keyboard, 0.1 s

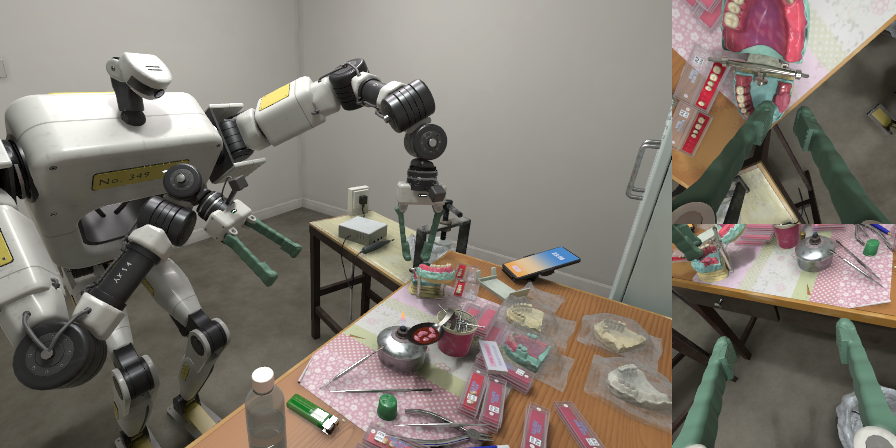R -104 347 664, 79 57 -23, -28 0 -96, 110. L 186 367 752, 0 99 -11, -100 0 6, 23. Camera 453, 0 37 93, 100 -1 0

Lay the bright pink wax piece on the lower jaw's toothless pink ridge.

L> a3 r10 w13 k3
